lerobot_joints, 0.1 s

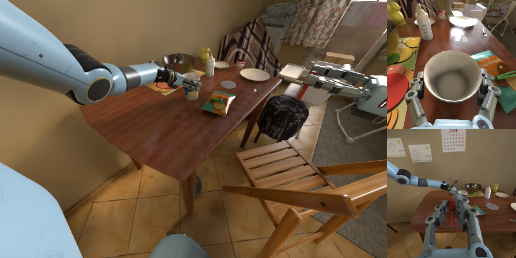R joints 33 -6 65 85 -87 97, 551 44 282, 0 100 1, 100 0 -1, 14. L joints 30 30 41 86 -34 108, 662 505 78, 86 -16 -49, -18 -98 1, 102. Torso joints 494. Camera 135 53 424, 54 46 -71, 65 -76 0
{"right_j1.pos": 33.3, "right_j2.pos": -6.4, "right_j3.pos": 64.6, "right_j4.pos": 84.7, "right_j5.pos": -87.1, "right_j6.pos": 97.2, "right_grip.pos": 13, "left_j1.pos": 30.0, "left_j2.pos": 29.9, "left_j3.pos": 40.8, "left_j4.pos": 86.3, "left_j5.pos": -33.9, "left_j6.pos": 107.9, "left_grip.pos": 98, "t1.pos": 493.8}

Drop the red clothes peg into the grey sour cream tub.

{"right_j1.pos": 33.3, "right_j2.pos": -6.4, "right_j3.pos": 64.6, "right_j4.pos": 84.7, "right_j5.pos": -87.1, "right_j6.pos": 97.2, "right_grip.pos": 0, "left_j1.pos": 30.0, "left_j2.pos": 30.0, "left_j3.pos": 40.7, "left_j4.pos": 86.4, "left_j5.pos": -34.0, "left_j6.pos": 107.9, "left_grip.pos": 81, "t1.pos": 493.8}
